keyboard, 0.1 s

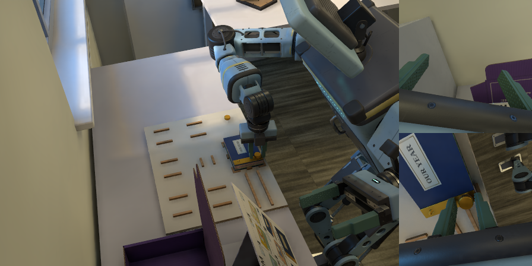R 112 1015 1021, -1 100 1, 100 1 7, 29. L 162 608 458, -95 8 -30, -24 44 87, 110. Base. Camera 1855, -5 66 75, 100 8 0

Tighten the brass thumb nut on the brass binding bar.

R> d1 e7 x29
